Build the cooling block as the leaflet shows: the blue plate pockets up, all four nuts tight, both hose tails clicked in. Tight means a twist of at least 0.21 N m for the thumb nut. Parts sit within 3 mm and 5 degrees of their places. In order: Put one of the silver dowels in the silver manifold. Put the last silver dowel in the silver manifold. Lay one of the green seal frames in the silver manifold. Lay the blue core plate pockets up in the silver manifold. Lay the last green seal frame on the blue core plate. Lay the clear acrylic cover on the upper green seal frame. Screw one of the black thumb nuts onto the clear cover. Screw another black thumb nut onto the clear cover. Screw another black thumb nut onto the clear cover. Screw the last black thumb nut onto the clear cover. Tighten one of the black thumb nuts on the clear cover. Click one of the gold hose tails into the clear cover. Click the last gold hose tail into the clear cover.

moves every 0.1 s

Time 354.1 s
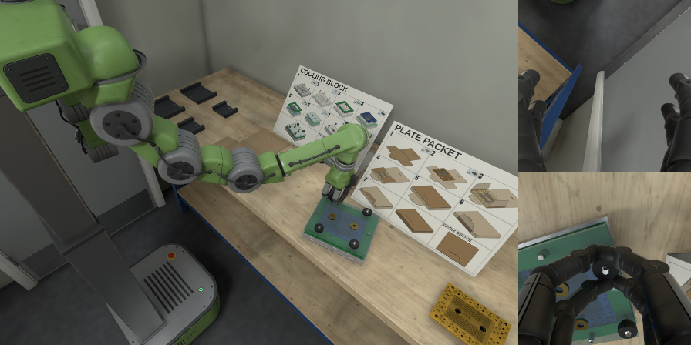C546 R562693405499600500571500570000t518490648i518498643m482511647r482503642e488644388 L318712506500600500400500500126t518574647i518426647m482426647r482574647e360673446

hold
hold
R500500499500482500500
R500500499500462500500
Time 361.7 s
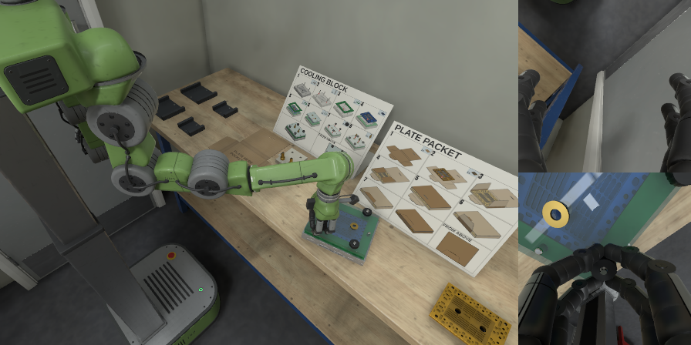C546 R546693376500600499512499401000t519493646i518506646m482507646r482492646e469635375 L318712505500600500400500500126t518574647i518426647m482426647r482574647e360674446

R500499500501512500500
R500499500500533500500t499511494i500482490m500481490r500519490
R500499500500547500500t499514493i500480489m500479488r500520489
R500498499500552499500t499515492i500478487m500477487r500522488
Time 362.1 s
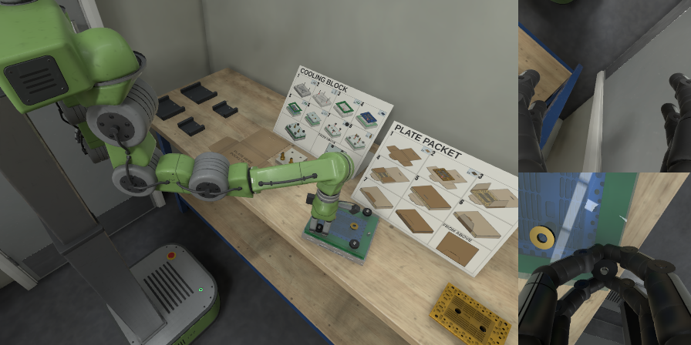C546 R545693376500600500461500408000t519494646i518505645m482505646r482494645e469638375 L318712505500600500400500500126t518574647i518426647m482426647r482574647e360674446

R500498499500553499500
R501499499500553500500
R501498499500552500500
R500498499500552500500
